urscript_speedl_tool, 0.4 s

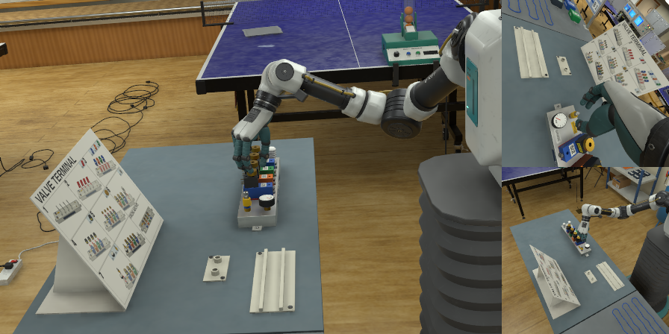R -45 642 1662, -1 100 0, -75 -1 -66, 30, tips 15 24 125, 23 70 126, 6 69 125, -10 41 65, -21 40 59. Base. Camera 795, -3 36 93, 100 9 0

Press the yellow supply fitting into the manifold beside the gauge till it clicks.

speedl(in_tool([0.035, -0.032, -0.054, 0.00, 0.00, 0.00]), a=5)
rq_move(175)
set_thumb([0.000, 0.000, 0.000])
set_index([0.000, 0.000, 0.000])
set_middle([0.000, 0.000, 0.000])
set_ring([0.000, 0.000, 0.000])
set_little([-0.001, -0.003, 0.002])
set_base([0.000, 0.000, 0.000])
